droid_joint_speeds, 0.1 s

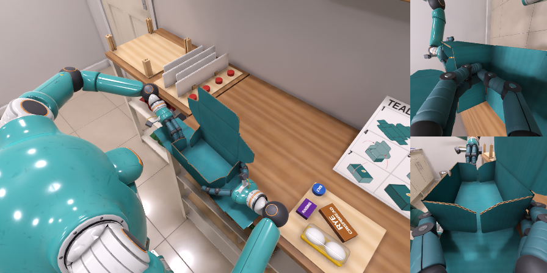R joints 19 34 -2 100 103 -78 20, 409 -141 900, 8 95 -30, 100 -8 1, 126, tips 0 -81 142, 12 83 140, -12 79 144. L joints 55 64 -61 102 133 -48 -78, 401 85 901, -12 -86 -50, 5 50 -87, 0, tips 0 6 144, 12 -2 146, -12 -2 145. Torso joints 479. Base. Camera 74 -447 1646, 42 49 -76, 72 -69 -4

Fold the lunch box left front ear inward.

[0.00, 0.00, 0.00, 0.01, 0.00, 0.00, 0.00, 0.00, 0.000, 0.000, 0.000, 0.000, 0.000, 0.000, 0.000, 0.000, 0.000, 0.21, -0.37, -0.04, -0.26, -0.09, -0.34, -0.08, 1.00, 0.000, 0.000, 0.000, 0.000, 0.000, 0.000, 0.000, 0.000, 0.000, 0.000, 0.000, 0.000, 0.00]
